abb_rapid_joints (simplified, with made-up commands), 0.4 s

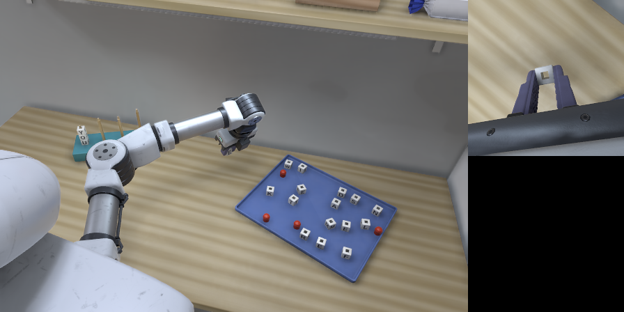R joints -35 94 86 80 111 99 -99, 883 26 105, 22 34 -91, 84 -54 0, 21. Torso joints 570. Base. Camera 91 -289 867, 69 26 -68, 36 -93 2
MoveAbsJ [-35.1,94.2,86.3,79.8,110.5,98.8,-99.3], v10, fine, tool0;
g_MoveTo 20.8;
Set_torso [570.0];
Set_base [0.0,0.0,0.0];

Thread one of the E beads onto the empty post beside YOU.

MoveAbsJ [-48.5,95.5,84.5,84.7,109.1,94.4,-85.2], v300, fine, tool0;
g_MoveTo 0.0;
